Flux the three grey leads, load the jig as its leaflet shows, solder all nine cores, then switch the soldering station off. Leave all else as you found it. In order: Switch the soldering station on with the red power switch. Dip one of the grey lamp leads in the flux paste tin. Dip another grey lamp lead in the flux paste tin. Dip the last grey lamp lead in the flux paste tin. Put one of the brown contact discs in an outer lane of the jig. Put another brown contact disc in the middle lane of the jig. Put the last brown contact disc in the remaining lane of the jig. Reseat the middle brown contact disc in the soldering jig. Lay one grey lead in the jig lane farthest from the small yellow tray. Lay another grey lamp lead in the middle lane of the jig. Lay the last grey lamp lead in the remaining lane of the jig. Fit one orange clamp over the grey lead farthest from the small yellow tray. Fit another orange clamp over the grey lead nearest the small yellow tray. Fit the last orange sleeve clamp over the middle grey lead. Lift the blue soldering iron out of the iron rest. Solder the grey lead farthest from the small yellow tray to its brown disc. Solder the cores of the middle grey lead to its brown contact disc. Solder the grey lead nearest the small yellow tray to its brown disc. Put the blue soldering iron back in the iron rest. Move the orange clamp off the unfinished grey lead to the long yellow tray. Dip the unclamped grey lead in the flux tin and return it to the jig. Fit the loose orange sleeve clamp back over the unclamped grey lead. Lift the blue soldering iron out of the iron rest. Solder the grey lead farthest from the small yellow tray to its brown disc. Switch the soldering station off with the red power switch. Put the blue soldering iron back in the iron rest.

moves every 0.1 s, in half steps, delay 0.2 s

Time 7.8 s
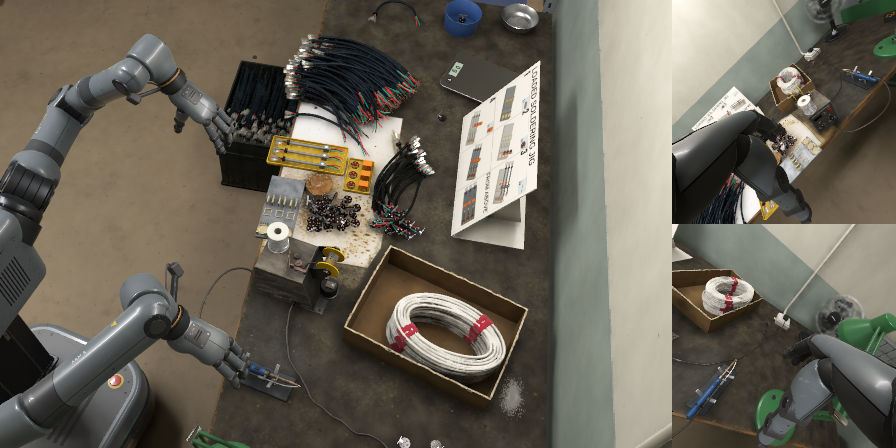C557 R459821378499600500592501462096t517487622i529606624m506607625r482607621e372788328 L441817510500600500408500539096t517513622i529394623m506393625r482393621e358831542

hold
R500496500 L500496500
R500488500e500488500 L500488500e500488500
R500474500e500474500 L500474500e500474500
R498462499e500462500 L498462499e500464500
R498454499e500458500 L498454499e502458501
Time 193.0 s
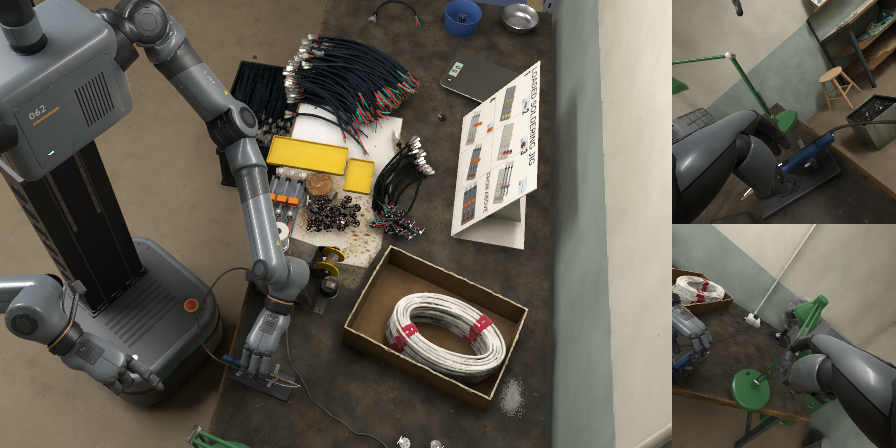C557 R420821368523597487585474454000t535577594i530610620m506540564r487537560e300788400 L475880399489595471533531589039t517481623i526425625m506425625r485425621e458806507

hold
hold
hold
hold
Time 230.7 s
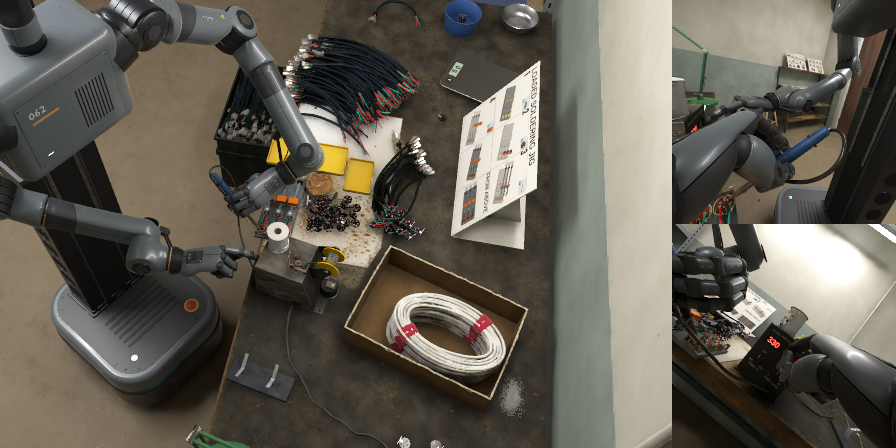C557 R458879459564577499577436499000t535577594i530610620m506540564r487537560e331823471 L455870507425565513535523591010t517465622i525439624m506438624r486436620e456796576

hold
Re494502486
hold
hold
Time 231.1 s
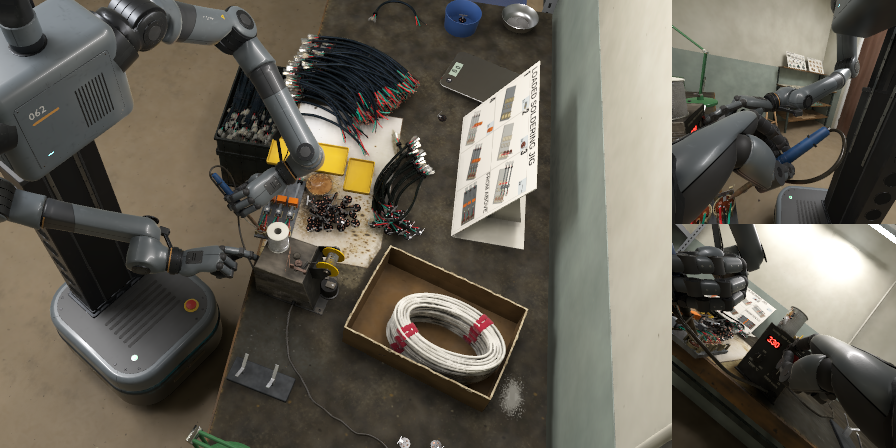C557 R458879459564577499577436498000t535577594i530610620m506540564r487537560e330823469 L455870507425565513535523591010t517465622i525439624m506438624r486436620e456796575

Re494502494
hold
hold
hold
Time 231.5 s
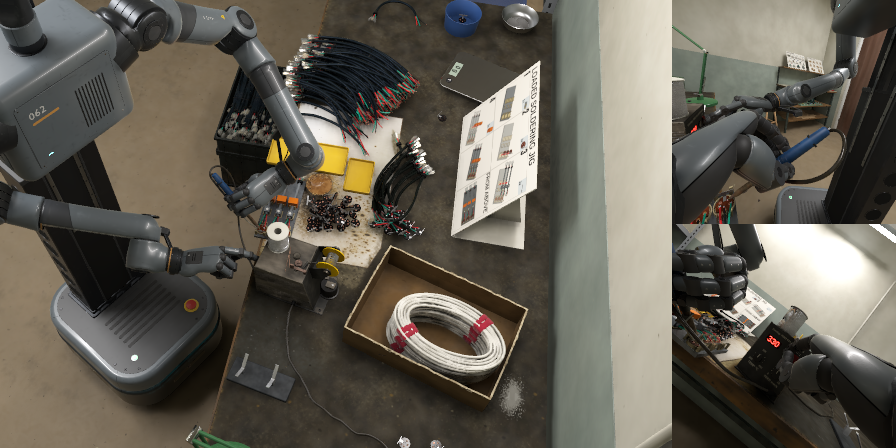C557 R458879459564576499576436499000t535577594i530610620m506540564r487537560e329824467 L455870507425565513535523591010t517465622i525439624m506438624r486436620e456796576

hold
Re500496513
Re501494523
Re504490535
R499500502501502498500e501490530
R497502503503502497500e498494514
R500498519507502490500e484506462
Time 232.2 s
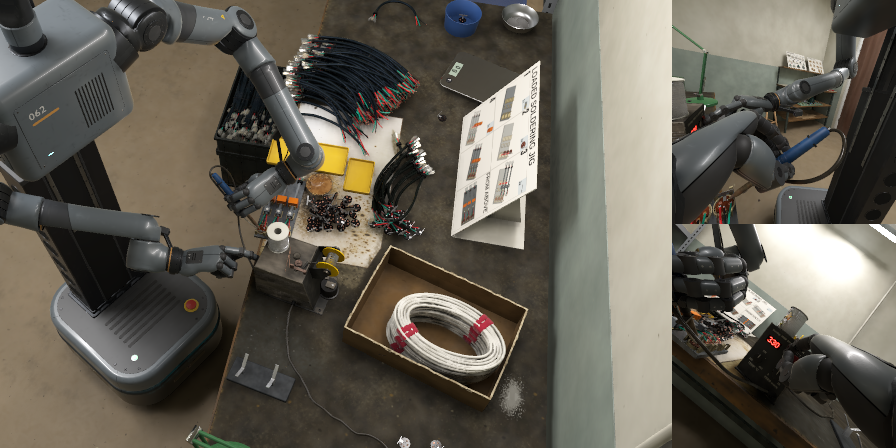C557 R458879459564577499577436498000t535577594i530610620m506540564r487537560e329824469 L455870507425565513535523591010t517465622i525439624m506438624r486436620e456796576

R500502513510506486500e480514402
R500502519513508483500e491516351
R498504529518510481500e509510340
R495516524522514484500e529506365
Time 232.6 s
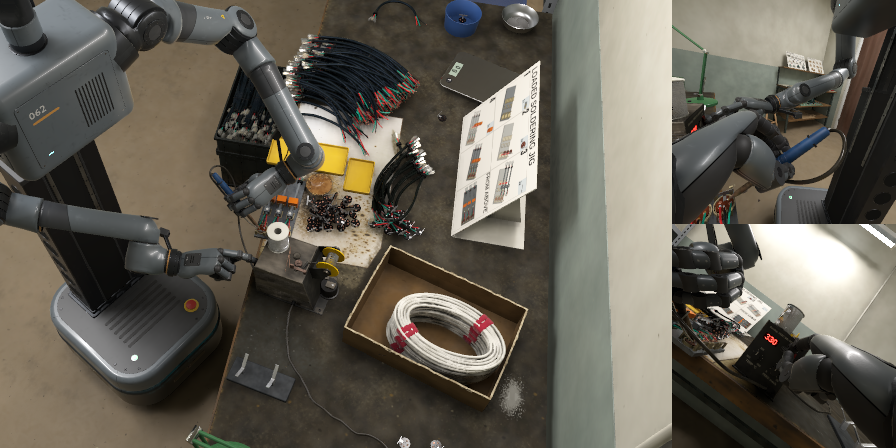C557 R458880458568573499573432494000t535577594i530610620m506540564r487537560e328825460 L455870507425565513535523591010t517465622i525439624m506438624r486436620e456796576

R493526508519514485500e539502433
R504512514518512481500
R508506515519512479500 Lm500512495r499504499
R509506513517510480500
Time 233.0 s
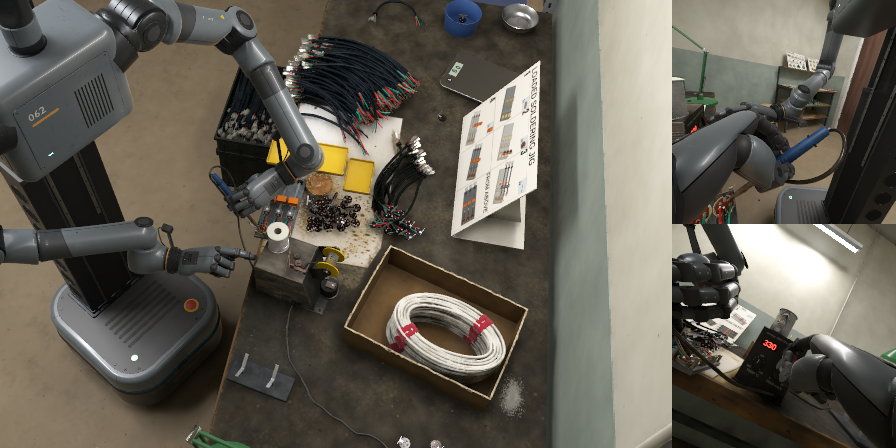C557 R458882463578562501561424478000t535577594i530610620m506540564r487537560e334826442 L455870507425565513535522591010t517465622i525439624m506438624r486436620e456796576

R509506511516510482500
R507506511515510486500
R506502508512508487500
R504502507507506490500
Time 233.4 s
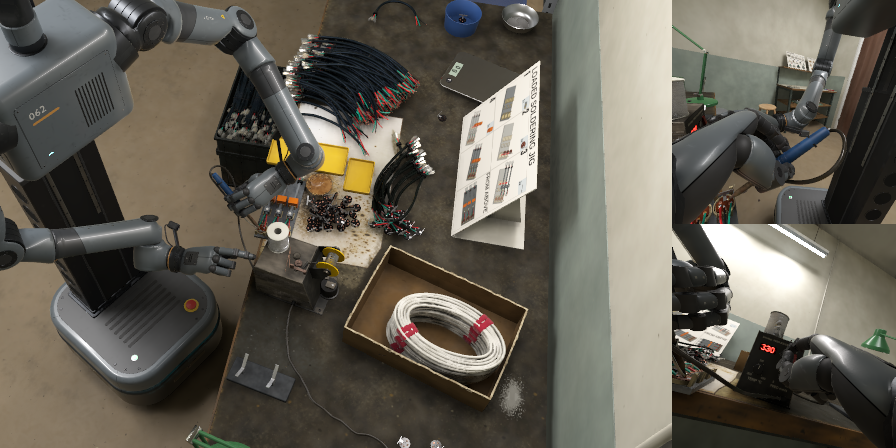C557 R460883465586550501547420464000t535577594i530610620m506540564r487537560e343826445 L455870507425565513535523591010t517465622i525439624m506438624r486436620e456796575

R503502505504504493500
R501500502503502497500
hold
hold
